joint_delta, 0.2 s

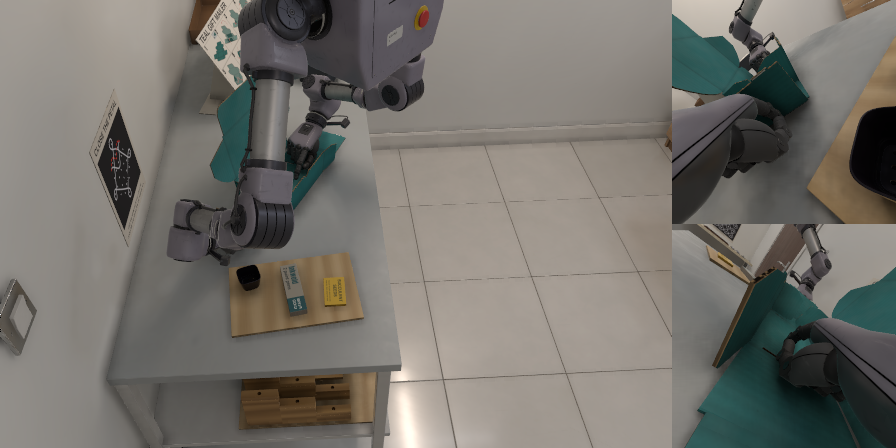R joints -6 -5 81 54 -92 -108, 262 -48 -16, -8 40 -91, -18 89 41, 0, tips 33 79 93, 27 111 121, 5 40 64, -11 38 59, -27 37 54. L joints -36 37 101 89 -54 -96, 174 316 3, 5 -17 -98, -31 93 -18, 0, tips 32 -78 95, 26 -107 122, 5 -40 64, -11 -37 59, -27 -36 54. Torso joints 703. Base. Camera -653 885 1110, 45 -53 -72, -77 -64 -2

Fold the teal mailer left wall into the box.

R501498491488511491500t499488511i499492502m500500500r500500500l500500500 L494515502553503474500t501500500i500497499m500500500r500500500l500500500 T499
